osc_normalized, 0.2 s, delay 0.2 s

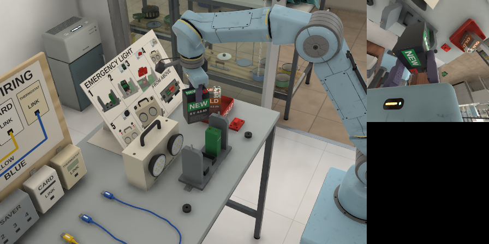R 599 79 271, 0 0 -100, 76 -65 0, 47. Camera 115 893 928, 42 -65 -64, -86 -51 -4

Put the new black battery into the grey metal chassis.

[-0.076, 0.096, -0.182, 0.000, 0.001, 0.335, 0.04]
